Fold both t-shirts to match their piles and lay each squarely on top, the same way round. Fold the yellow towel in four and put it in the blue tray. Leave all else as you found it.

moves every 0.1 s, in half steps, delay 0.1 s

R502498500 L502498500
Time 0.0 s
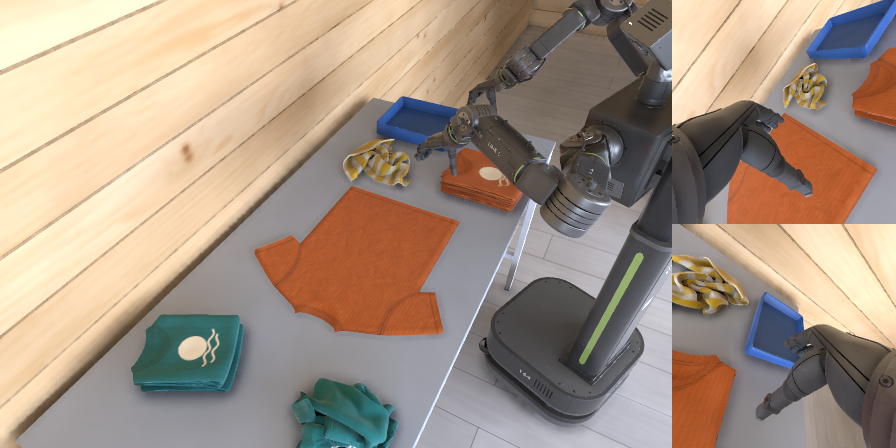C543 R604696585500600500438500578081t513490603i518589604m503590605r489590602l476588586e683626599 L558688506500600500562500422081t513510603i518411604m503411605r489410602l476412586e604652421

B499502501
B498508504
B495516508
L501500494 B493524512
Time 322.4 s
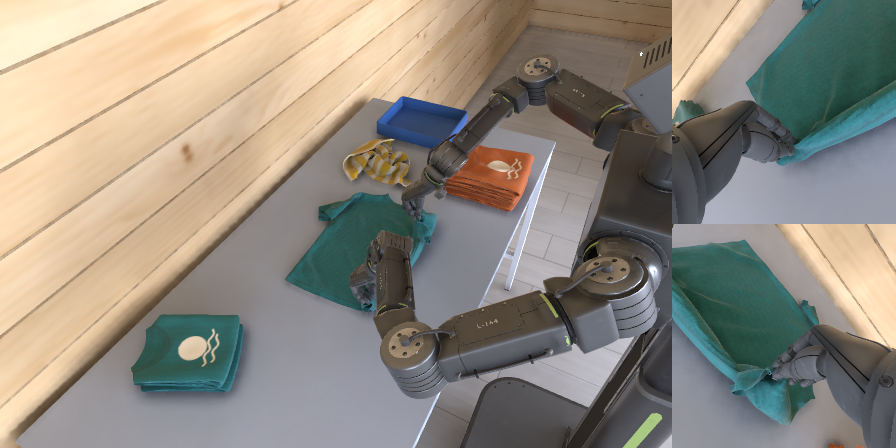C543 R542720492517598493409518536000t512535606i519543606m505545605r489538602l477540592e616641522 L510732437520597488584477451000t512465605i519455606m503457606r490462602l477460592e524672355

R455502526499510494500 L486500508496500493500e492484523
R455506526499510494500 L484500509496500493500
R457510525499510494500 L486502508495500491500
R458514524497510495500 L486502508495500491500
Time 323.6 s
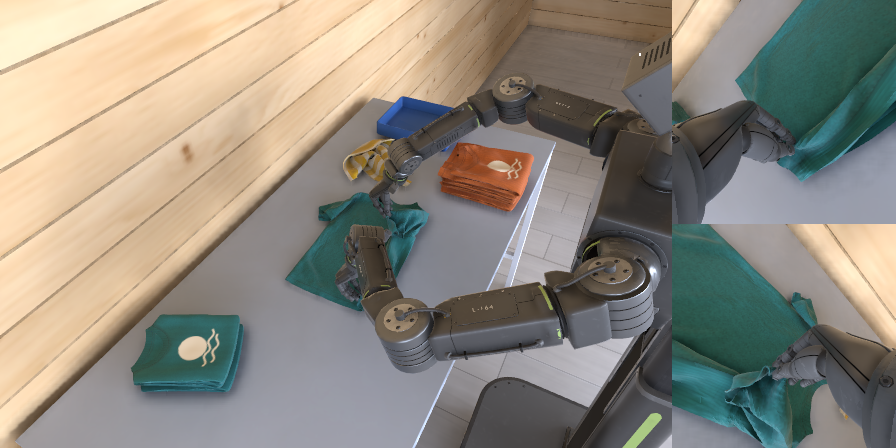C543 R524726503526595485417530547000t512535606i519543606m505545605r489538602l477540592e601648513 L503734440532593481580463453000t512464605i519455606m503457606r490462602l477460592e522669364

hold
hold
R498502501500502500500 L496500500
R496504505 L489502504
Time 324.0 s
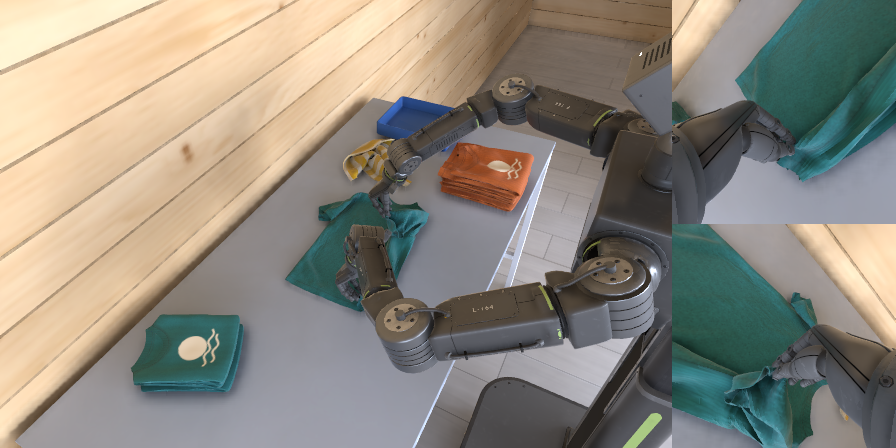C543 R524726503526595485417530548000t512535606i519543606m505545605r489538602l477540592e601648513 L503734440532593481580463453000t512464605i519455606m503457606r490462602l477460592e522669364

R491508508500504500500 L483504507
R487510510500504500500 L483504510501500502500
R486512508500504500500 L481504511502500503500
R484512509500506500500 L479504512
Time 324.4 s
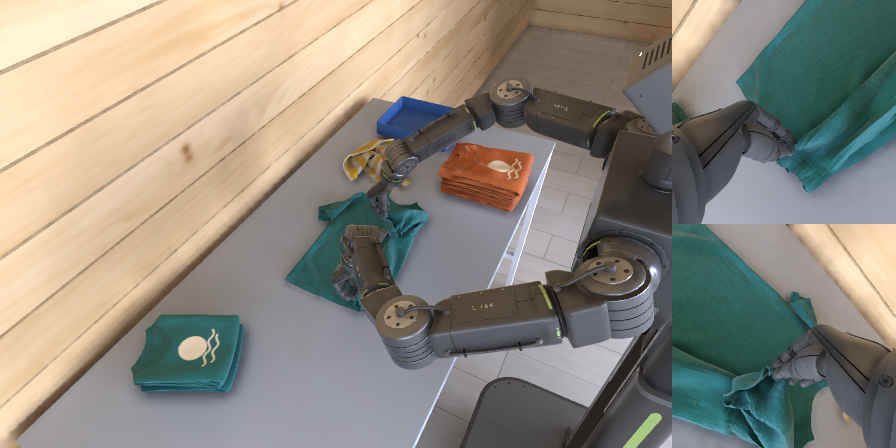C543 R522728504526595484418530549000t512535606i519543606m505545605r489538602l477540592e599649512 L501735441532593481580463453000t512464605i519455606m503457606r490462602l477460592e523669365

R484510509 L478504510502500503500
R486510508500504500500 L480504509502500503500
R489510509500504500500 L482504508
R491510508500504500500 L483504507502500503500
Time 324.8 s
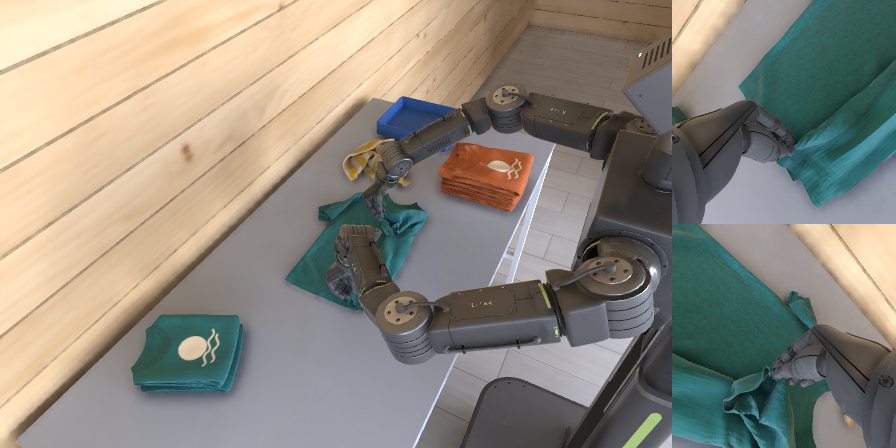C543 R519730506526595483420531551000t512535606i519543606m505545605r489538602l477540592e597652510 L497736443531594482581465453000t512464605i519455606m503457606r490462602l477460592e523670368

R493506504 L490502506
R497502502
hold
hold
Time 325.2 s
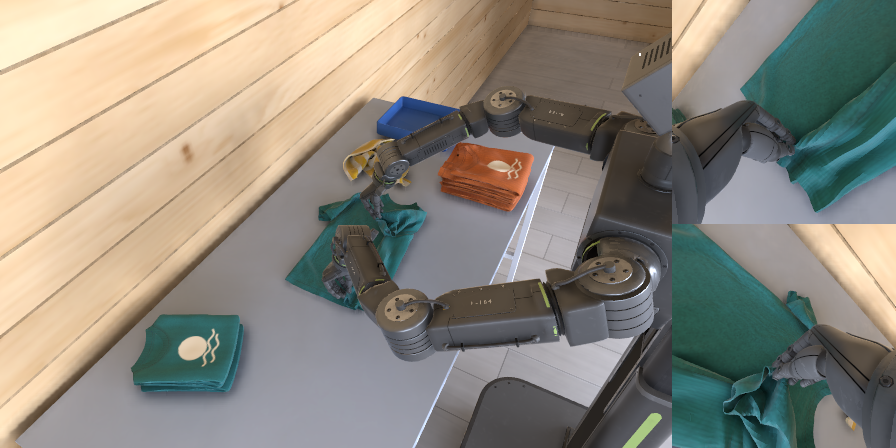C543 R517731507526595483420531552000t512535606i519543606m505545605r489538602l477540592e596653508 L495736444530594483581466452000t512464605i519455606m503457606r490462602l477460592e523670369

L502498499
hold
R502500499 L500498500
R498502501 L497498502
R497504502501502502500 L490500503501500502500
R493506504 L487502505
R491506505502502503500 L483502507502500503500
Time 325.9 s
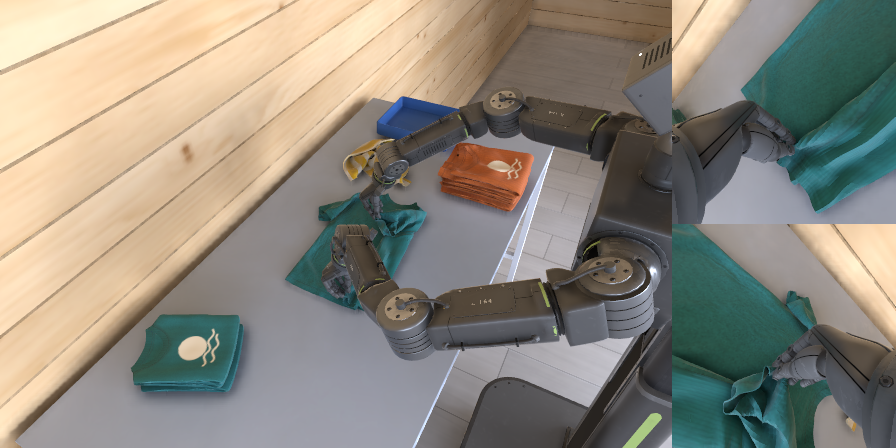C543 R517732507525595483421531552000t512535606i519543606m505545605r489538602l477540592e595654508 L494736445529594483581466452000t512464605i519455606m503457606r490462602l477460592e523670370

R490506506 L482502508
R490506506 L480502509502500503500
R490508506504502502500 L480502509
R490508506 L482502508502500503500
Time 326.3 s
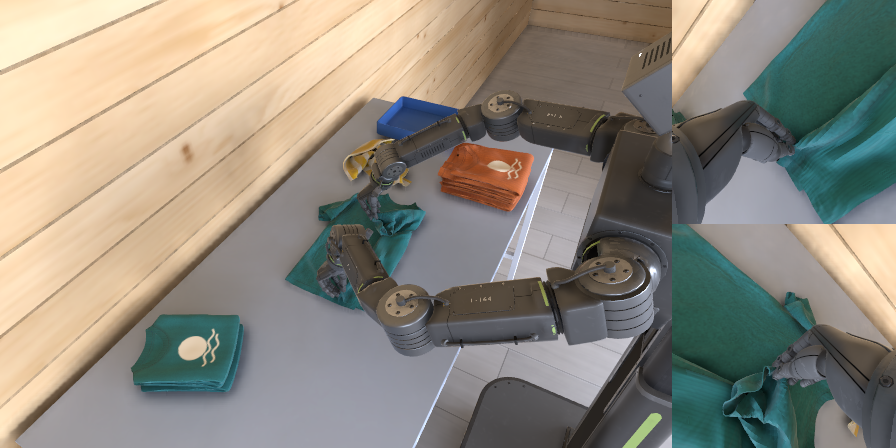C543 R515733508524596483421529553000t512535606i519543606m505545605r489538602l477540592e594655506 L491737446528595484581467452000t512464605i519455606m503457606r490462602l477460592e524670372

R491508505m499490495 L483502507
R493506504502500503500 L488502507
Re492500491 L493500504499500503500
R498500501501500502500
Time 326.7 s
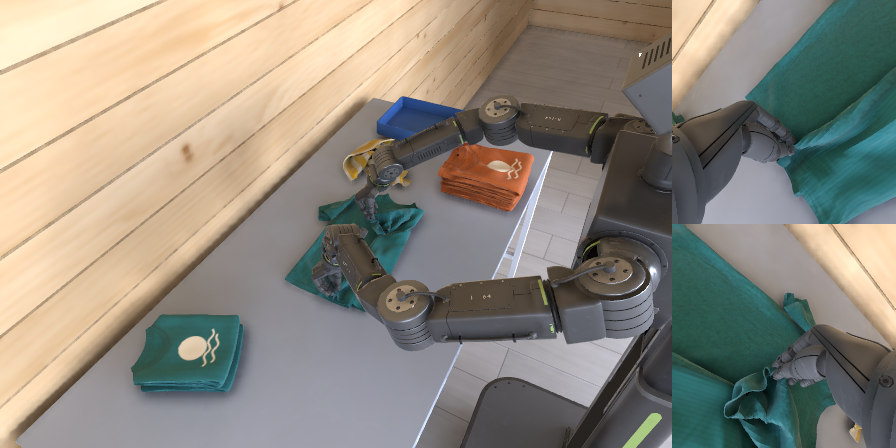C543 R513734509523596484421528554000t512535605i519543606m503545605r489538602l477540592e592657504 L488738448527595484582469452000t512464605i519455606m503457606r490462602l477460592e524671375

hold
L502498499501500502500
R503498498
hold
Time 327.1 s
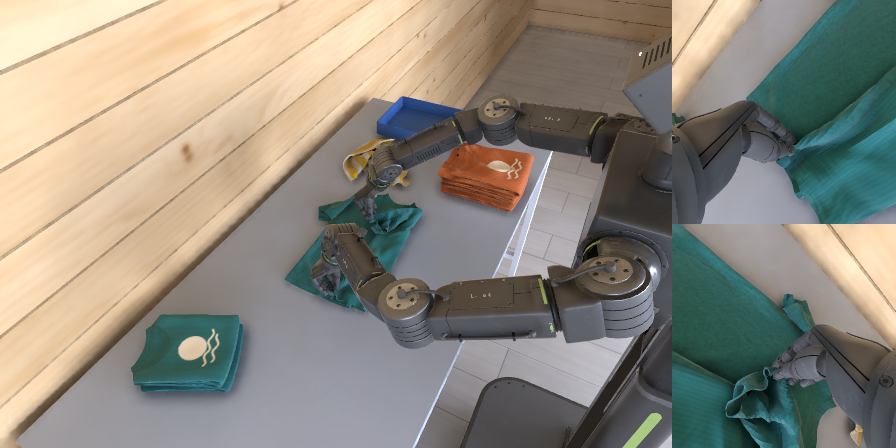C543 R513735509523596485421527554000t511535605i519543606m502545605r489538602l477540592e592656504 L487738448526595484582469452000t512464605i519455606m503457606r490462602l477460592e524670376

hold
hold
R503502498501500502500 L501500497
R505506497502500503500 L499500498502500503500
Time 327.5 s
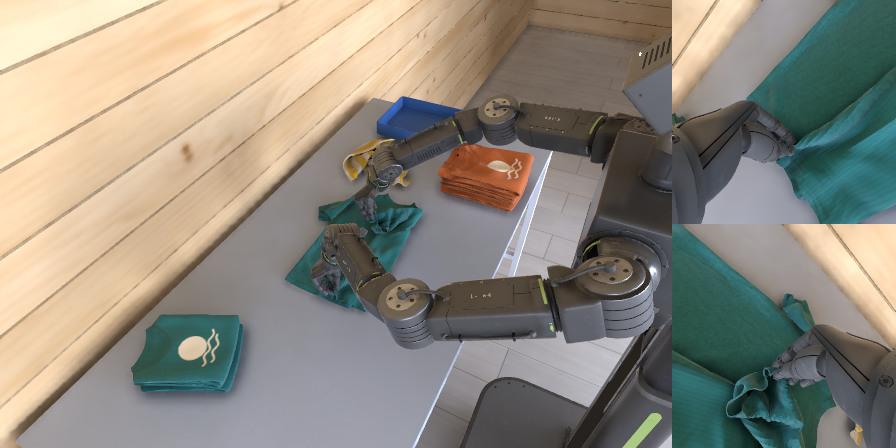C543 R513735509523596485421527554000t511536605i519543606m502545605r489538602l477540592e592656504 L487738448526595484582470452000t512464605i519455606m503457606r490462602l477460592e524671376

R505510497503500505500 L500502500
R505510497503500505500 L498502501503500505500
R505508497
hold
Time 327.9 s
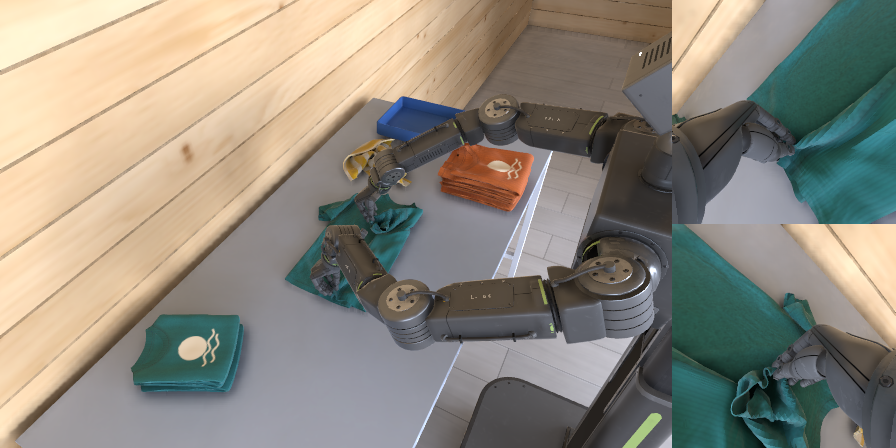C543 R513736509520597486420525555000t511536605i519543606m502545605r489538602l477540592e592656504 L487738448524596485583472451000t512465605i519455606m503457606r490462602l477460592e524671375

L502498499
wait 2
R502496499t506534483i497481491m502492496r500502500l499501500 L502498499501500502500t505470483i497516492m501509495r500499500l500499500
R500496500501500502500t503518492i499496498m501500498r499509501l498507501 L498496501t503486493i498505497m501499498r499491501l498492501
R498496501t501495499i499510501m501510500r499517501l498517501 Lt501507499i499491500m501491499r499482501l499484501
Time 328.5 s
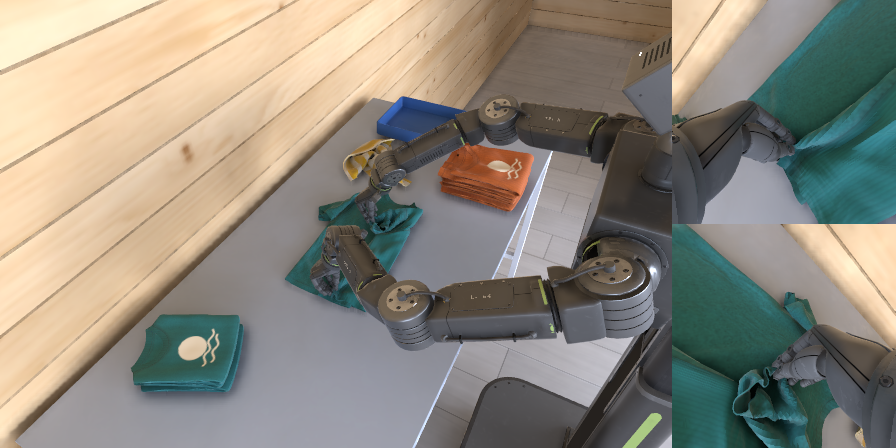C543 R513737509520597486420524555000t511535605i519543606m503545605r489538602l477540592e593657505 L486738449524596486583473451000t512464605i519455606m502457606r490462602l477460592e524671375

R497496502502500503500t501484499i499514500m500510500r500516500l499519500 L497496502501500502500t501517500i499484500m501485500r499482500l500483500
R497496502t501480499i499515500m500514501l501512499 L497496502502500503500t501520500i499486499m501485500r501487500
R497494502t501485499i499510498m500508500r501508499 L497496502t500513500i499492499m501491500r501493499
R498494501501500502500t500494500i500504499m500504500l502503499 L497496502t500504500i500498500m500497500l501496499
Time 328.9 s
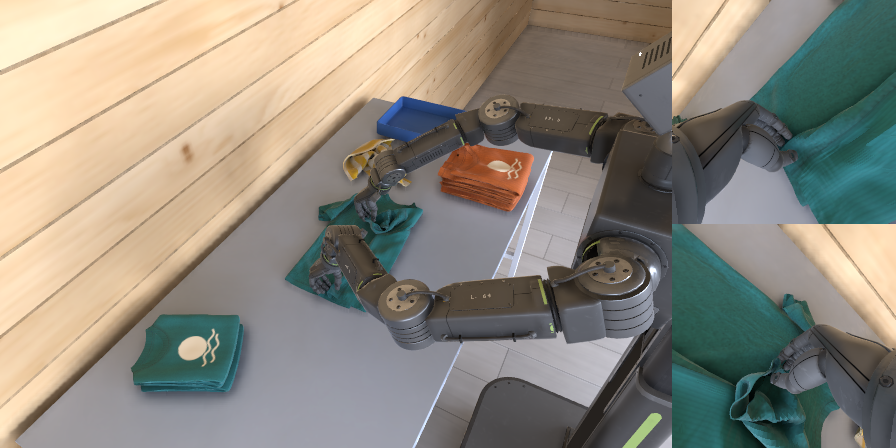C543 R512737510519597487420523555019t512524605i518556606m503556605r489555602l475559593e592657505 L486738449523596486583474451022t513477604i518442606m503443605r489443603l476443592e525671375

R498496501502500503500t500499500i500500499 L497496502501500502500
R498496501 L497496502501500502500i500501500
R498496504t500501500l500501500 L497496502502500503500i500501500l500499500
hold
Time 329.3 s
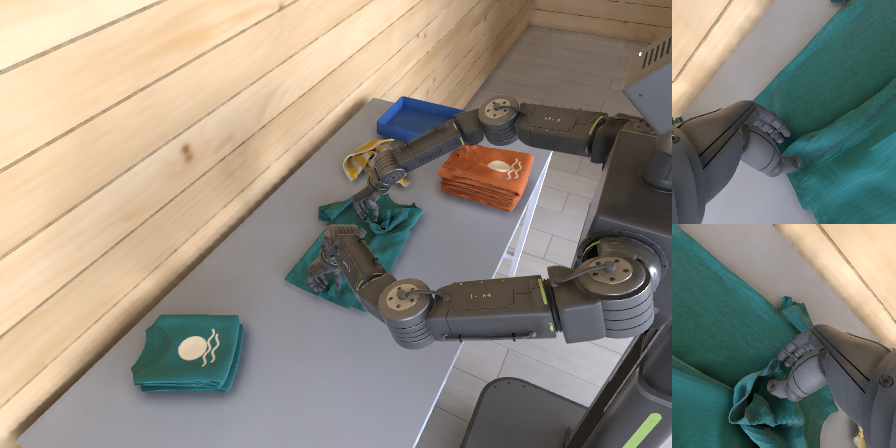C543 R511736510517598488419521555029t513518604i517560605m503560605r490560602l477561592e592657504 L485738450522597487583475451029t513481604i518440605m503440605r490440602l477439591e525671376

L500498500
hold
hold
R502486499505500504500 L498486501502500503500
R497472499507498508500 L495472503505500509500
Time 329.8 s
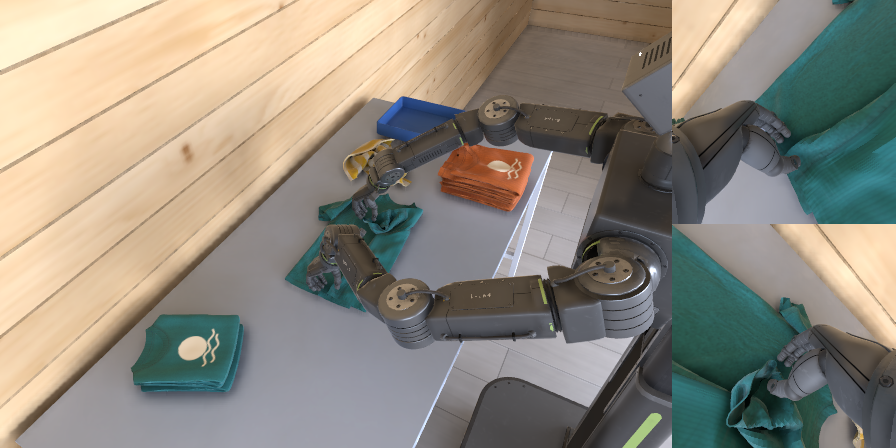C543 R511736511517598488419521555028t513519604i517560605m503560605r490560602l477562592e592657504 L484738450520597488584476451028t513481604i518440605m503440605r490440602l477438592e525671376

R497458502509496511500 L491458505507500512500e491480489
R498450504507496512500 L490450506509500516500
R496444505508496514500 L490444506509500516500
R499444505508494514500 L487440505512500516500
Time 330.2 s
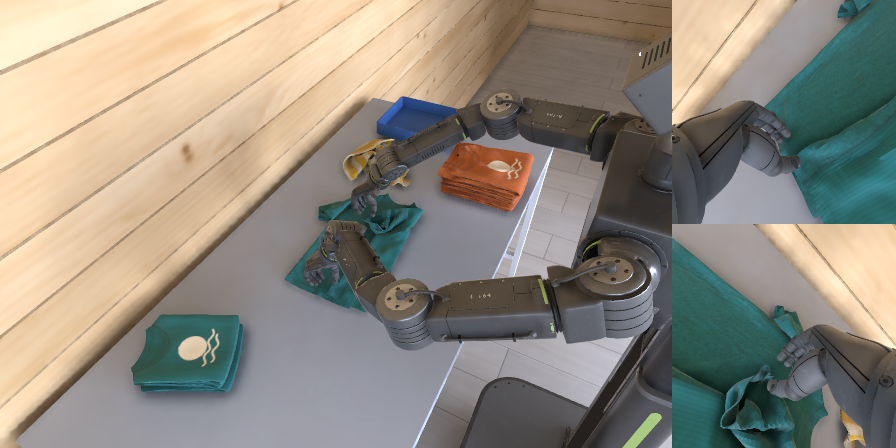C543 R510731511512599492418515555028t513519604i517560605m503560605r490560602l477562592e594653507 L483733451515598491585482450028t513481604i518440605m503440605r490440602l477438592e523668374

R499442505508494514500 L489442504512500516500
R499444505508494514500e513466515 L490444503510500517500
R499448505507494512500 L492446502509500516500
R499454503506496510500 L494452501507500512500
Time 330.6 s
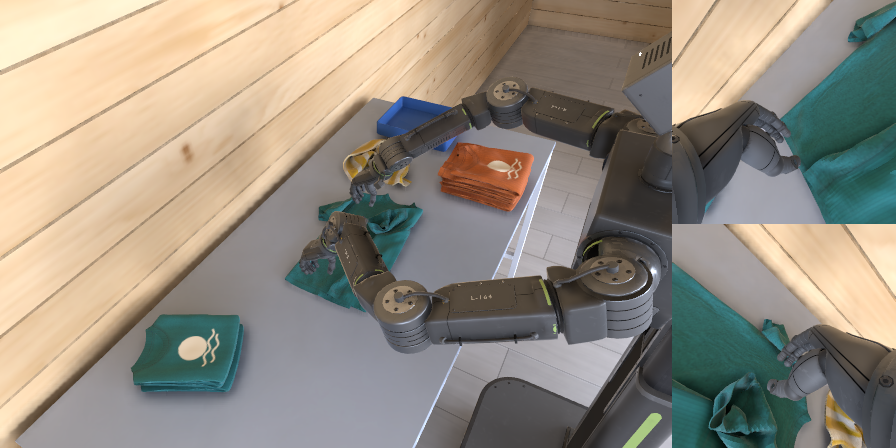C543 R509722513505600497415506553028t513519604i517560605m503560605r490560602l477562592e597648510 L480723452506600497586493450028t513481604i518440605m503440605r490440602l477438592e522665370

R501470502504496507500 L496468500505500509500
L497482499
hold
hold
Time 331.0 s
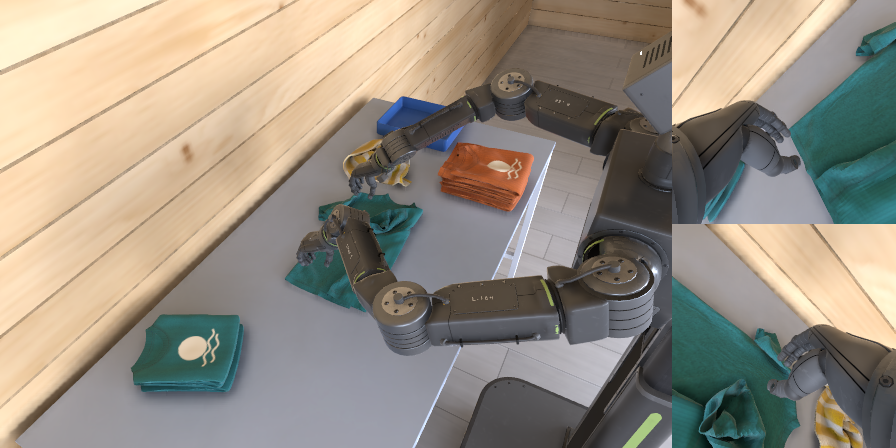C543 R508716513500600500414500551028t513519604i517560605m503560605r490560602l477562592e599644512 L479718452500600500586500449028t513481604i518440605m503440605r490440602l477438592e521663368

hold
R503498498
B503500500
B511500500
B523500499
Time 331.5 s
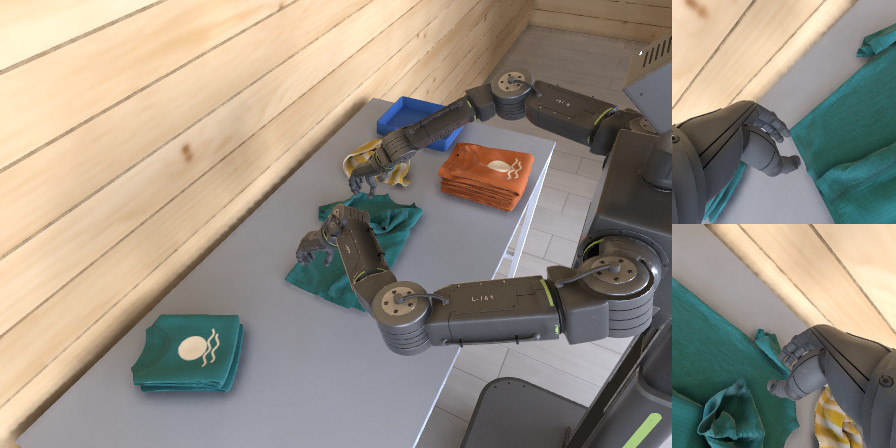C543 R508716513500600500414500550028t513519604i517560605m503560605r490560602l477562592e599644512 L478717452499600500586500449028t513481604i518440605m503440605r490440602l477438592e521663368

B534499498
B541499497
B543500497
B541500498
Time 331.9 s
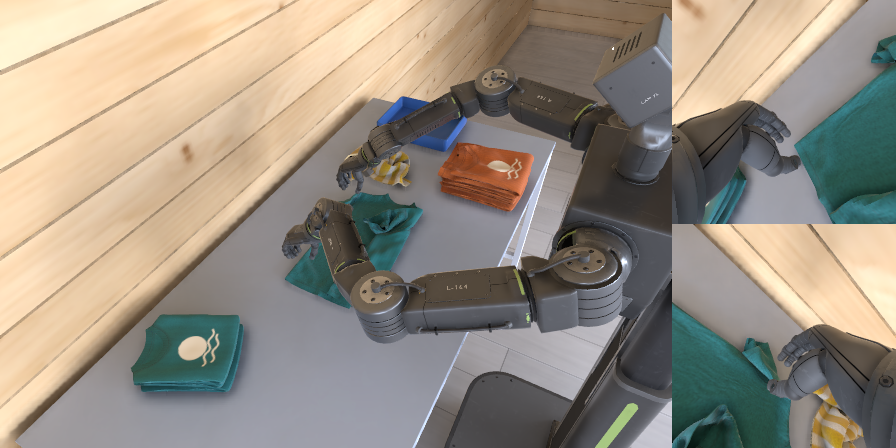C543 R498716521500600500414500551028t513519604i517560605m503560605r490560602l477562592e588644519 L467718460500600500586500449028t513481604i518440605m503440605r490440602l477438592e510663376

B535499498
B525499499
B513500499
hold
